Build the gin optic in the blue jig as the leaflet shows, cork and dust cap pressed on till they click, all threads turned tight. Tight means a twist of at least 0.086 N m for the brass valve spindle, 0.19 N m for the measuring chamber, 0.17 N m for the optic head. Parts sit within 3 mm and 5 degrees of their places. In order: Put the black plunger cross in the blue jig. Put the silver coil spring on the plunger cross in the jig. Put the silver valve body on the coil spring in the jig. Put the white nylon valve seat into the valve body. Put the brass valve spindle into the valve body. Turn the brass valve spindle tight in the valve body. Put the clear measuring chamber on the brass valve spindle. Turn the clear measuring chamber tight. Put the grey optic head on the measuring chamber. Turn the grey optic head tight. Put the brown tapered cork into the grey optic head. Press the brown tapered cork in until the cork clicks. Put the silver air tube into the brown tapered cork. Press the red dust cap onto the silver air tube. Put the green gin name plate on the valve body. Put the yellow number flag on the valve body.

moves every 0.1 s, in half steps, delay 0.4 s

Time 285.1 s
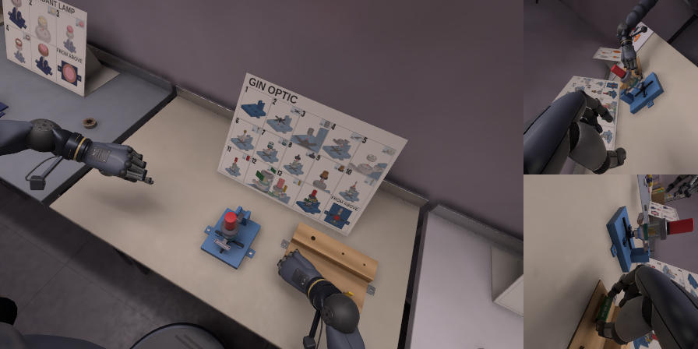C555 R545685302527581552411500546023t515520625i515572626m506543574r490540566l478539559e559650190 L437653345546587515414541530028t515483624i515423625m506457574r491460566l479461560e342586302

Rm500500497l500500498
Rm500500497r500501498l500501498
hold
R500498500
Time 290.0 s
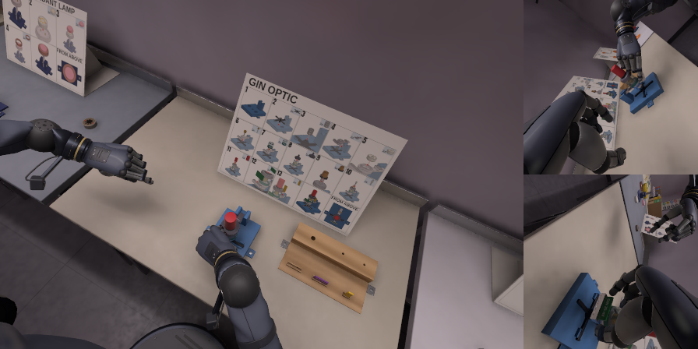C555 R493670311528581551411501546033t515514625i514579625m506543571r490540563l479539556e534663213 L437653345546587515414541530028t515483624i515423625m506457574r491460566l479461560e342586302

Rr500500501
hold
R498492495t500499500i500502500
R493478486
R499470469497500503500
R513474447491500505500
R538482434489500506500e540490459
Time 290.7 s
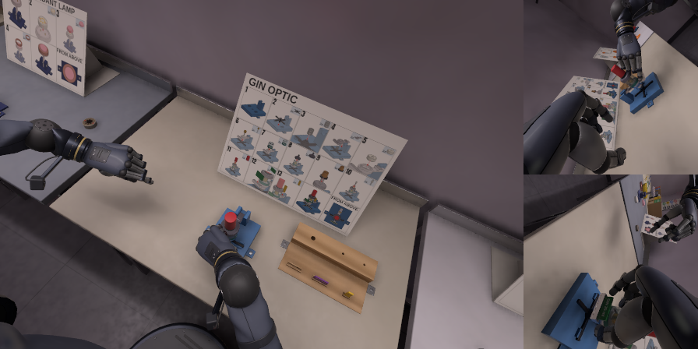C555 R493670311528581551411501546033t515514625i514580625m506543574r490540566l478540559e534663213 L437653345546587515414541530028t515483624i515423625m506457574r491460566l479461560e342586302

R565488433486500507500e558482449
R583492437483500508500e566474446
R591494444483500510500e568468447
R595498455483500510500
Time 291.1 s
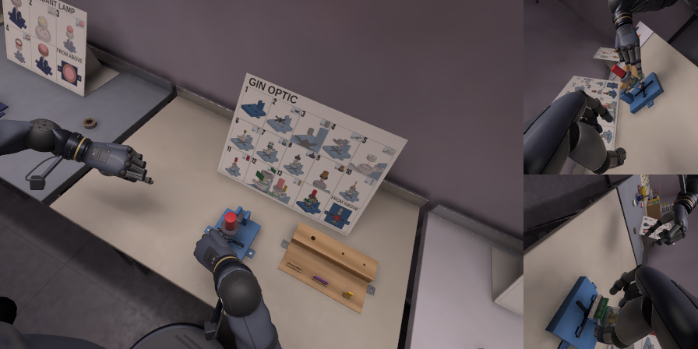C555 R494665302526584548411500546034t515513625i514581625m506543574r490540566l478540559e538662208 L437653345546587515414541530028t515483624i515423625m506457574r491460566l479461560e342586302

R599500461483500508500
R602502467483500508500
R603504471483500510500
R605504477483500510500
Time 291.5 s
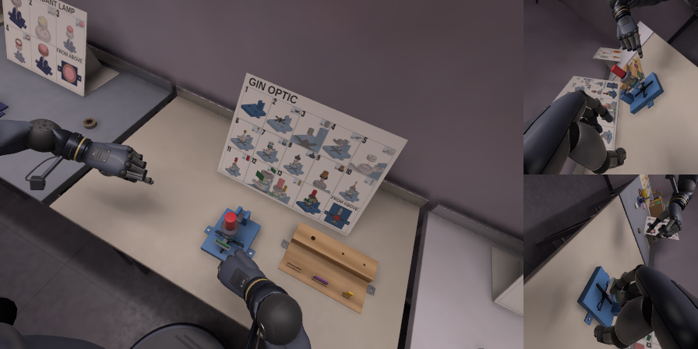C555 R512663289520590539411500546034t515513625i514581625m506543574r490540566l478540559e552655197 L437653345546587515414541530028t515483624i515423625m506457574r491460566l479461560e342586302

R605506481483500508500
R605508486481500507500
R605510490481500507500
R605512496483500508500
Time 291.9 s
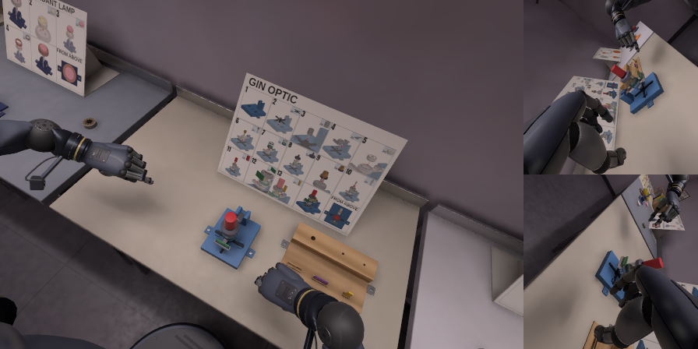C555 R533664281513595527411499546034t515513625i514581625m506543574r490540566l478540559e563647188 L437653345546587515414541530028t515483624i515423625m506457574r491460566l479461560e342586302

R606514504483500508500
R599516514483500508500
R589518522486500507500
R569518527489500506500
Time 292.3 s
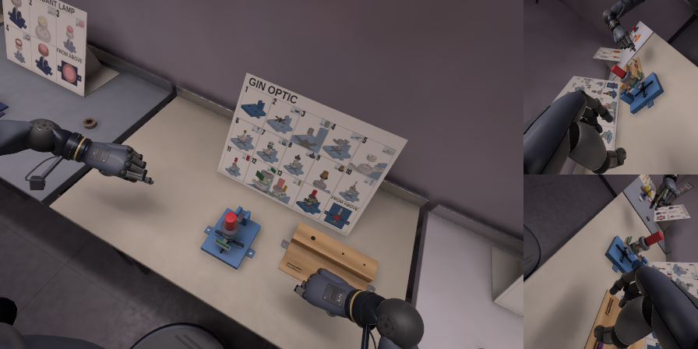C555 R555666278507599515411500546034t515513625i514581625m506543574r490540566l478540559e570640189 L437653345546587515414541530028t515483624i515423625m506457574r491460566l479461560e342586302

R551516527490500502500
R530510520493500501500
R514504508
hold
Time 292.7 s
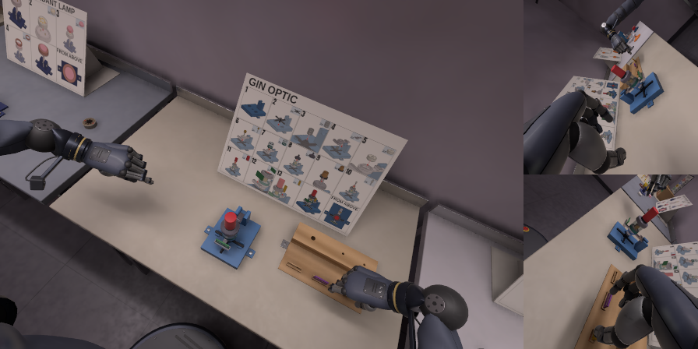C555 R575670281501600504411499546034t515513625i514581625m506543574r490540566l478540559e574636200 L437653345546587515414541530028t515483624i515423625m506457574r491460566l479461560e342586302

hold
R498514499501502498500t500504500i500496500
R499528502t500512500i500488500
R499536502t500508500i500491500
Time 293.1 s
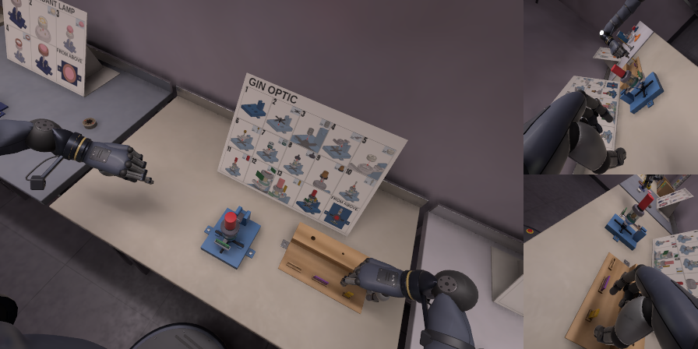C555 R581671284499600500411499546034t515513625i514581625m506543574r490540566l478540559e575635206 L437653345546587515414541530028t515483624i515423625m506457574r491460566l479461560e342586302

R500536500t501505499i501496500m500500499r500500499l501500499
R498532499t500502500i500497500m499500500r499500500l501499500
R498524499t500502500i500497500e490512502
R500512500t500505499i500494499m500500498r500501498l500500498
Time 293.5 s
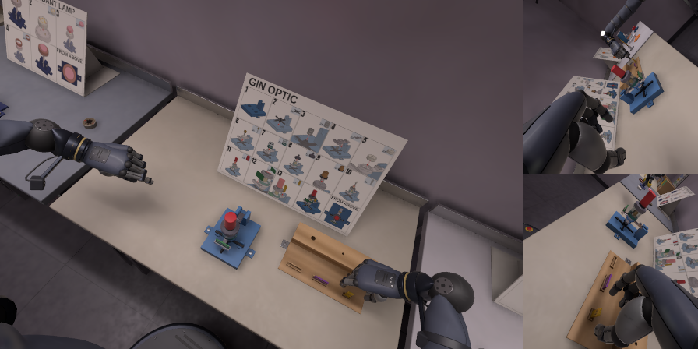C555 R581675284500600500411500546024t515520625i514574625m506543574r490540566l478540559e574636205 L437653345546587515414541530028t515483624i515423625m506457574r491460566l479461560e342586302

Rt500501500i500499500m501500500r501500500l500500501
Rt501505499i501495499m500500499r500500499l500500499
Rt500498500i500501500m500500502r500500501l500500501
Rt500503500i500497500m500501500r499500500l500500499
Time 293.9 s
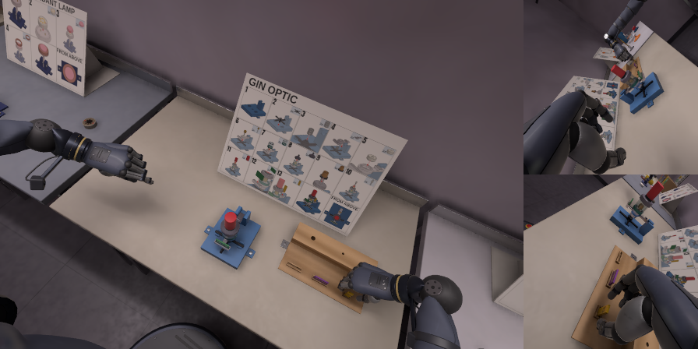C555 R581681284500600500411500546019t515523625i515570625m506543574r490540566l479539559e572638206 L437653345546587515414541530028t515483624i515423625m506457574r491460566l479461560e342586302

Rt500503501m500501501r500500501l500500501
hold
Rt500504500i500496500m500500501
Rt500505500
Rt500505500i500496501
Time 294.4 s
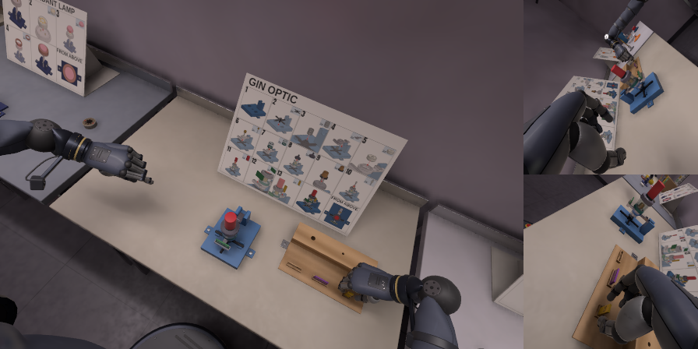C555 R581681284500600500411500546014t515526624i515567625m506543573r490540565l478539559e572638206 L437653345546587515414541530028t515483624i515423625m506457574r491460566l479461560e342586302

Rt500505500i500496500
Rt499505500i500495500
Rt500505500i501494500
Rt500504499i501496499m500500499
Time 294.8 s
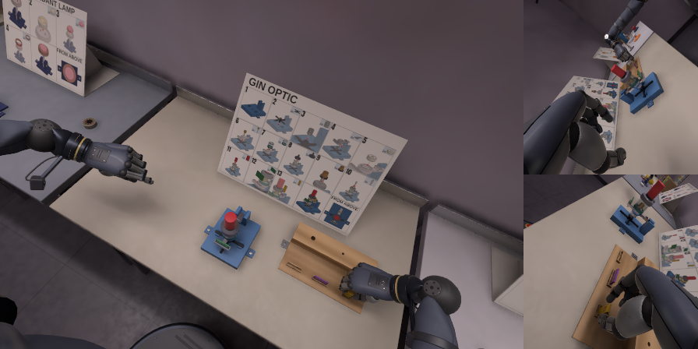C555 R581681284500600500411500546007t515532625i515563625m506544574r490540566l478539560e572638206 L437653345546587515414541530028t515483624i515423625m506457574r491460566l479461560e342586302

R500496500t501504498i501495498m500500497r500500498l501501498
R499480502r500500497
R499460502t501505498m500500497l501500497
R494438504i500497499m500500497r500500497l500500498
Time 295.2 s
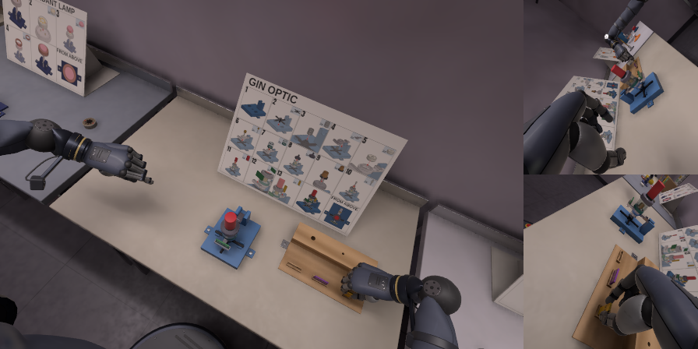C555 R581681284500600500411500546002t515535625i516561626m506544574r490540566l478539560e572638206 L437653345546587515414541530028t515483624i515423625m506457574r491460566l479461560e342586302

R489422506
R483408510
R476402514t500504499m500500499r500501499l500500499
R468400517e521464521
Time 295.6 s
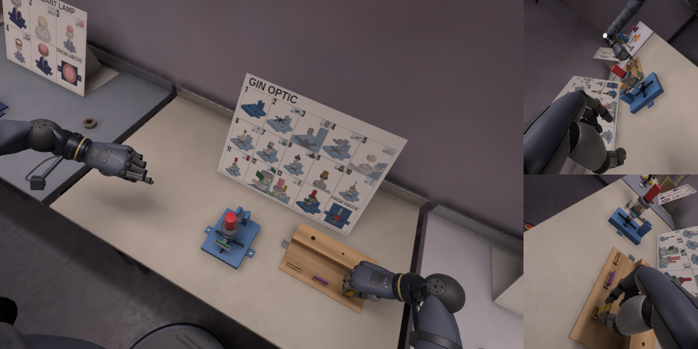C555 R581676285500600500411500546002t515535624i516560625m507544571r490540563l479540557e574636206 L437653345546587515414541530028t515483624i515423625m506457574r491460566l479461560e342586302

R462404520e522460523
R455408526e523454528
R449414530e516460538
R441422535
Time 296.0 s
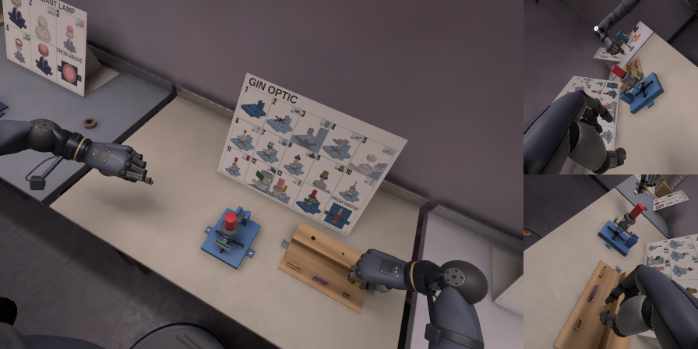C555 R576656287500600501411500546002t515535624i515561625m507544569r490540561l478540556e578630209 L437653345546587515414541530028t515483624i515423625m506457574r491460566l479461560e342586302

R432432540e502472554
R423444544e500468555
R417458548
R412474550
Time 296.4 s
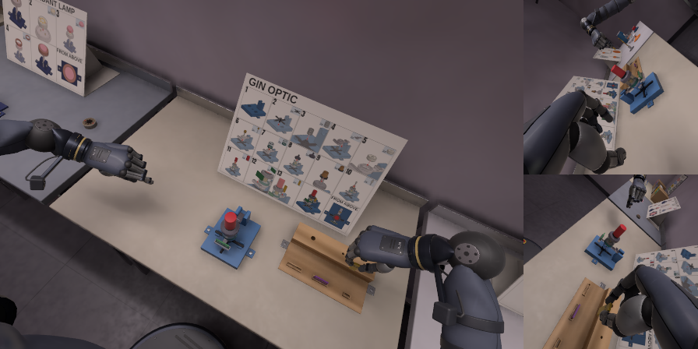C555 R566636293501600500411500546002t515535624i515561625m507544569r490541561l478540555e581622217 L437653345546587515414541530028t515483624i515423625m506457574r491460566l479461560e342586302

R411490552
R411506552
R412522550
R414536549
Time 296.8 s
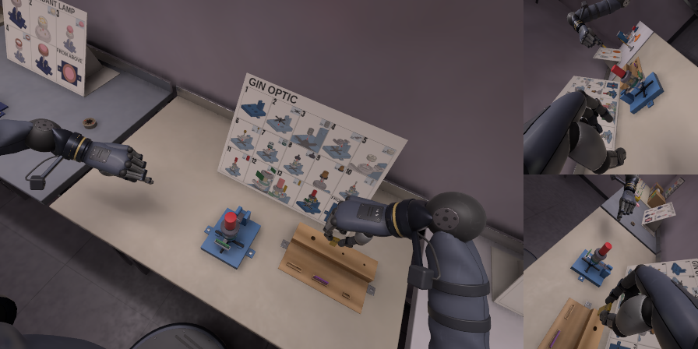C555 R550626303500600500411500546002t515535624i515561625m507544569r490541561l478540555e579617230 L437653345546587515414541530028t515483624i515423625m506457574r491460566l479461560e342586302

R420546547
R426558543
R432568540
R438576536
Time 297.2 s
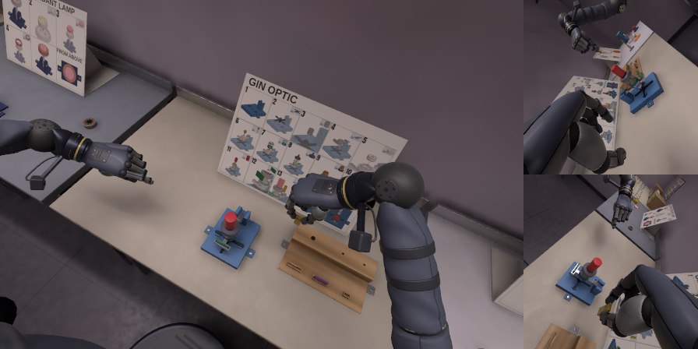C555 R530628314500600500411500546002t515535624i515561625m507544569r490541561l478540555e571619242 L437653345546587515414541530028t515483624i515423625m506457574r491460566l479461560e342586302

R444580532
R454580525
R462576520
R471562516
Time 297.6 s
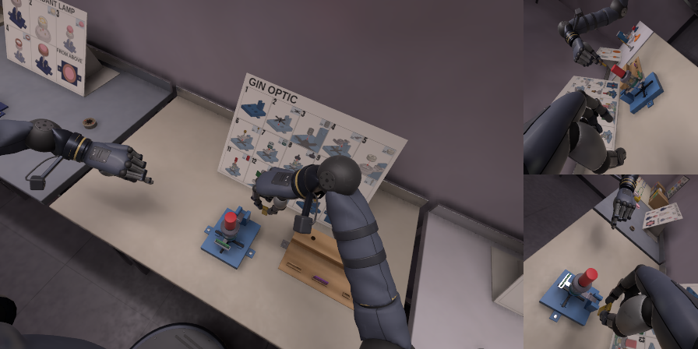C555 R515641323500600500411500546002t515535624i515561625m507544569r490541561l478540555e562625249 L437653345546587515414541530028t515483624i515423625m506457574r491460566l479461560e342586302

R480546511
R491524505
hold
R501500498
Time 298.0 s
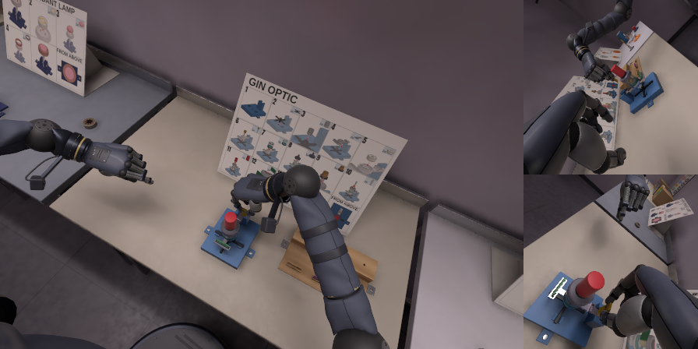C555 R505658329500600500411500546002t515535624i515561625m507544569r490541561l478540555e555631250 L437653345546587515414541530028t515483624i515423625m506457574r491460566l479461560e342586302

hold
hold
hold
R500502500501500503500
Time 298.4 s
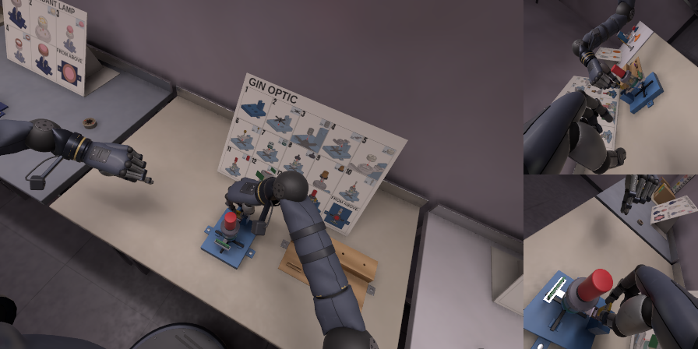C555 R503662330500600500411500546002t515535624i515561625m507544569r490541561l478540555e554632250 L437653345546587515414541530028t515483624i515423625m506457574r491460566l479461560e342586302

R503504499504502506500
R503508497506502507500
R503510497506502507500
R502510496
R501512498
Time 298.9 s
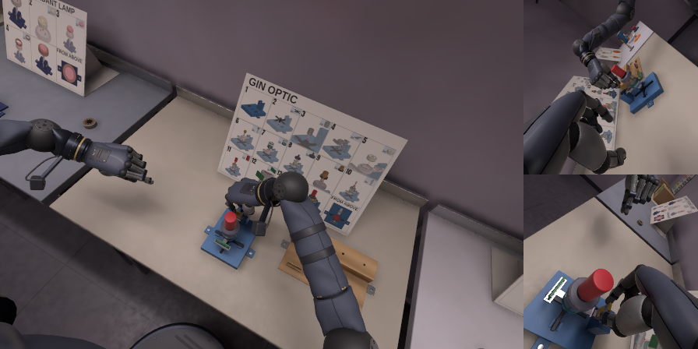C555 R503662330499600501411498546002t515535624i515561625m507544569r490541561l478540555e554633249 L437653345546587515414541530028t515483624i515423625m506457574r491460566l479461560e342586302

R500512500502500501500
R500510500
R500506500
hold
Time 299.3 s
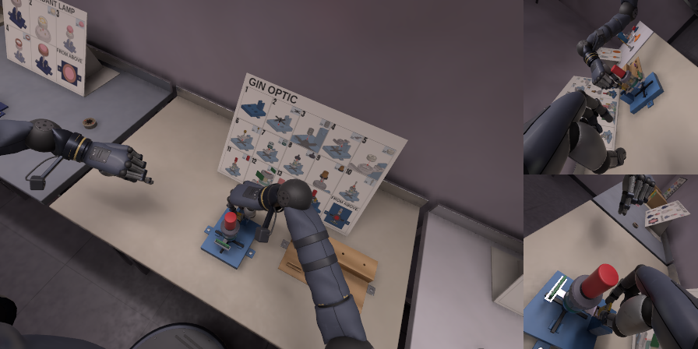C555 R503664329495600504412494547002t515535624i515561625m507544569r490541561l478540555e555635247 L437653345546587515414541530028t515483624i515423625m506457574r491460566l479461560e342586302

hold
hold
Rt500502499i500498499
Rt500501500i500499500
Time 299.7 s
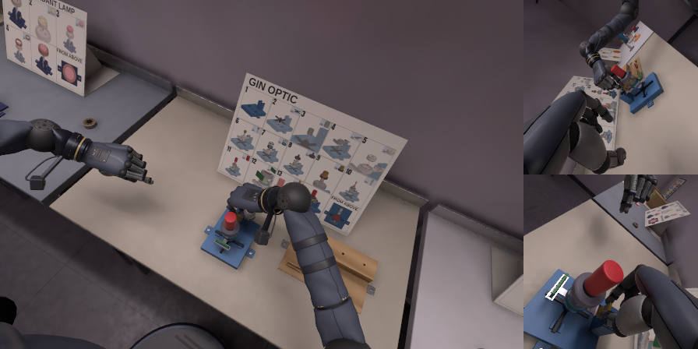C555 R503666330495600505412493547002t515535624i515561625m507544569r490541561l478540555e554636246 L437653345546587515414541530028t515483624i515423625m506457574r491460566l479461560e342586302

R501500498t500498500i500502500
Rt500497500i500503500
Rt500496500i500504500
Rt500494500i499505500m500500501r500500501l500500501
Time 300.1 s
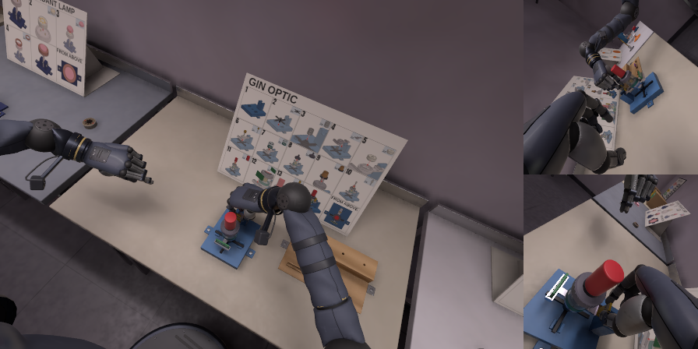C555 R503666330495600505412493547003t515535624i515561625m507544569r490541561l478540555e554636246 L437653345546587515414541530028t515483624i515423625m506457574r491460566l479461560e342586302

Ri499503500m500500502r500500502l500500502
Rr500499503
Rm500500502r500499503l500500502
Rm500500502r500500502
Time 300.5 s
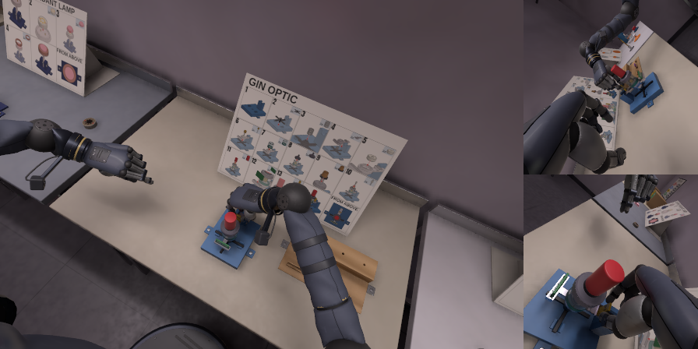C555 R503666329495600505412493547008t515531624i516564625m507544569r490541561l478540555e555636246 L437653345546587515414541530028t515483624i515423625m506457574r491460566l479461560e342586302

Rr500500502l501500501
Rm499500502l501500501
Rm499500502
hold
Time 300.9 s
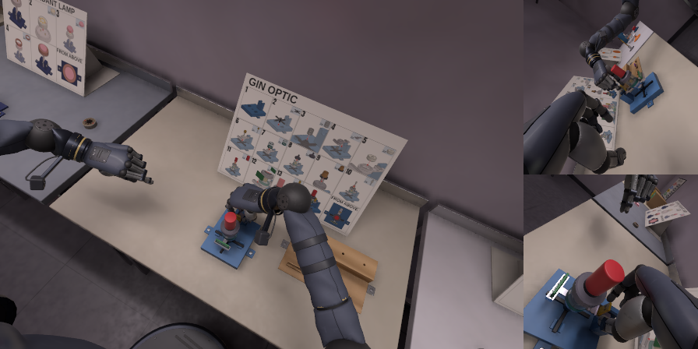C555 R504666329495600505412493547013t515527624i515567625m507544572r490540565l478540558e555636246 L437653345546587515414541530028t515483624i515423625m506457574r491460566l479461560e342586302

Rl500499501
R500488500t500497500i500502500m500500501
R501470498e502496505
R504444495502502501500i500502500
R505422494505502502500
R510404492508504501500
R513398486508504501500
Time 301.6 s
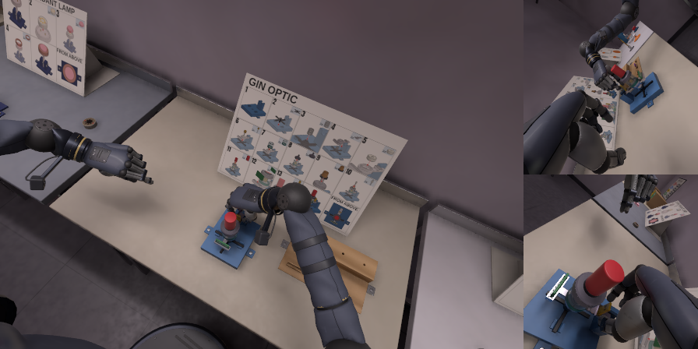C555 R504665329495600505412493547015t515526624i515568625m506544574r490540566l479539560e555636246 L437653345546587515414541530028t515483624i515423625m506457574r491460566l479461560e342586302

R516392483510504502500
R522392481509504504500
R526394477509504504500
R531398470509504504500
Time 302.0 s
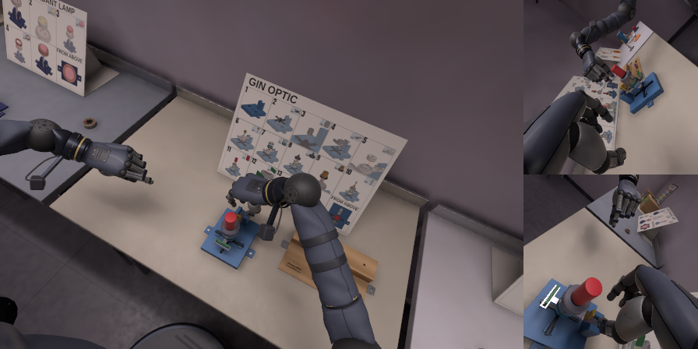C555 R505647328494599509413490549017t515524624i515569626m506544574r490540566l479539560e559630247 L437653345546587515414541530028t515483624i515423625m506457574r491460566l479461560e342586301

R541404463510504502500
R551410455510504502500
R559426446509504504500
R570448437509504504500e536498444
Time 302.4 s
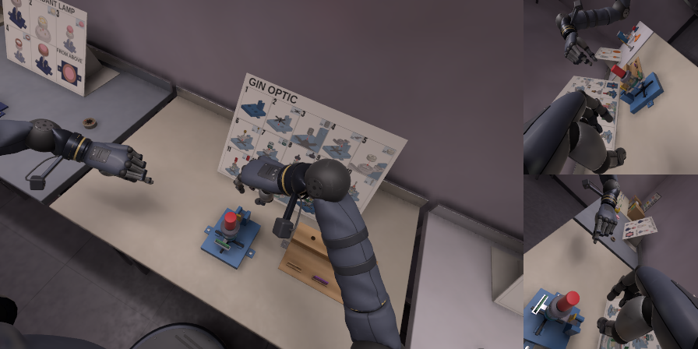C555 R510624324492598517415484551017t515524624i515569626m506544574r490540566l479539560e566623247 L437653345546587515414541530028t515483624i515423625m506457574r491460566l479461560e342586302

R579480432509504504500
R579514430509504504500
R576544433509504504500
R568566441507504503500
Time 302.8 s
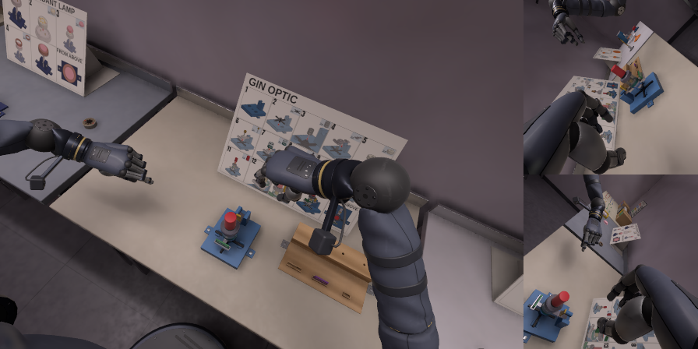C555 R521607314490596525417478552017t515524624i515569626m506544574r490540566l479539560e574618238 L437653345546587515414541530028t515483624i515423625m506457574r491460566l479461560e342586302

R559582447507504503500
R549592454509504504500
R541598462509504504500e470546395
R539600467509504504500e462544408
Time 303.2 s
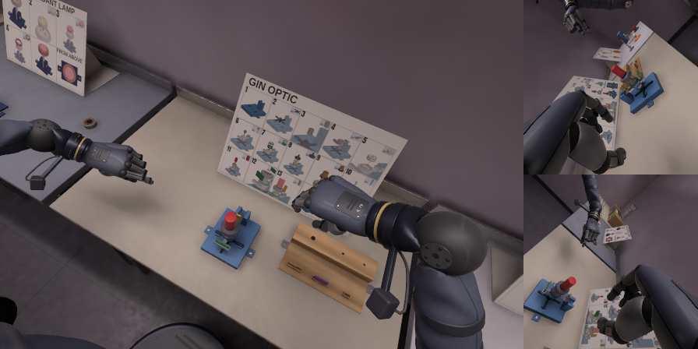C555 R537611300488594533420472553017t515524624i515569626m506544574r490540566l479539560e579626214 L437653345546587515414541530028t515483624i515423625m506457574r491460566l479461560e342586302

R533600471509504504500
R526596477507504503500
R519584482505504502500
R515566487505502502500
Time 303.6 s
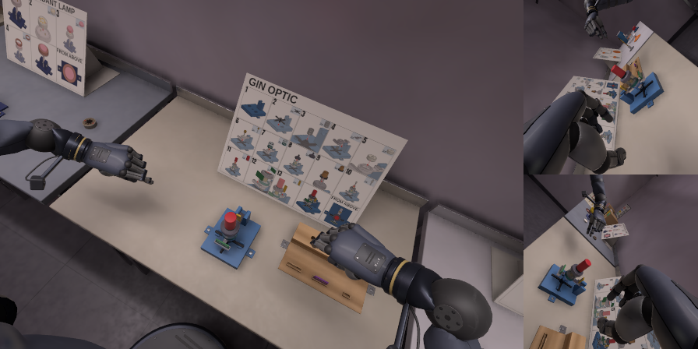C555 R548630291487591540423465553017t515524624i515569626m506544574r490540566l479539560e573636192 L437653345546587515414541530028t515483624i515423625m506457574r491460566l479461560e342586302

R508542493
R503518497
hold
hold
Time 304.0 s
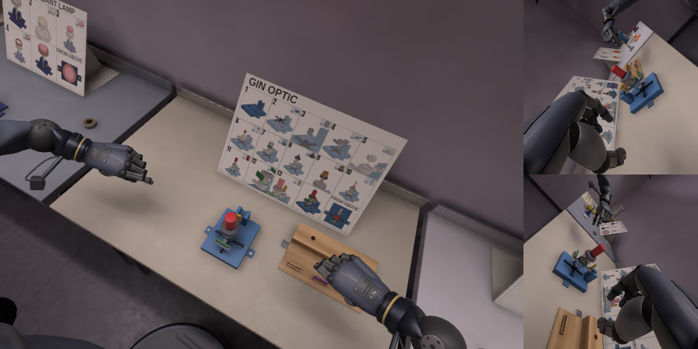C555 R553649286485588545425460553017t515524624i515569626m506544574r490540566l479539560e566641180 L437653345546587515414541530028t515483624i515423625m506457574r491460566l479461560e342586302

hold
hold
hold
hold
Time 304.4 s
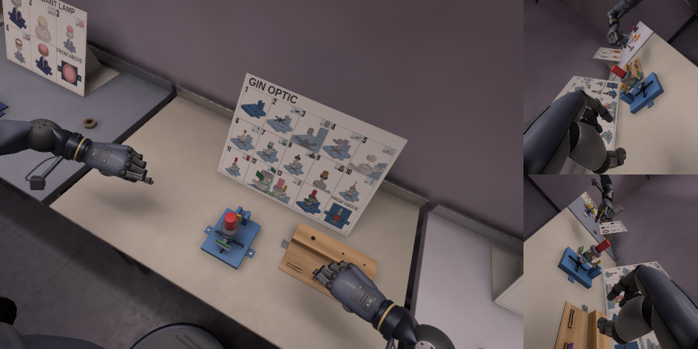C555 R554653285485587546425459553017t515524624i515569626m506544574r490540566l479539560e565642179 L437653345546587515414541530028t515483624i515423625m506457574r491460566l479461560e342586302

hold
hold
hold
hold
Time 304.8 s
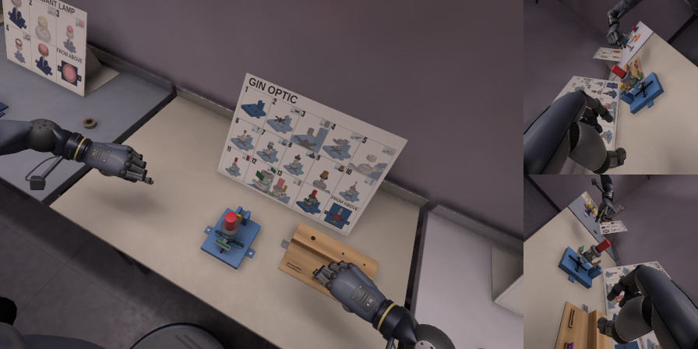C555 R554653285485588546425460553017t515524624i515569626m506544574r490540566l479539560e565642179 L437653345546587515414541530028t515483624i515423625m506457574r491460566l479461560e342586302

hold
hold
hold
hold
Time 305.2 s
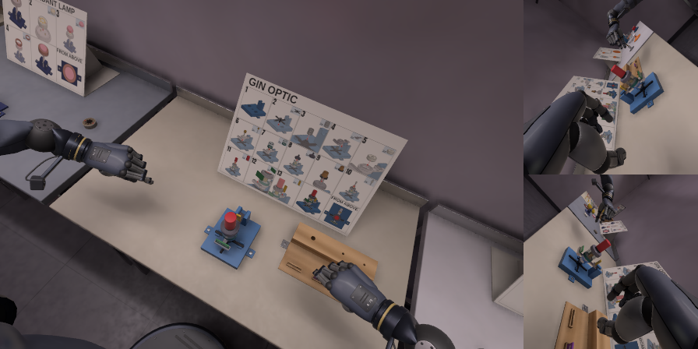C555 R554653285485588546425460553017t515524624i515569626m506544574r490540566l479539560e565642179 L437653345546587515414541530028t515483624i515423625m506457574r491460566l479461560e342586302

done
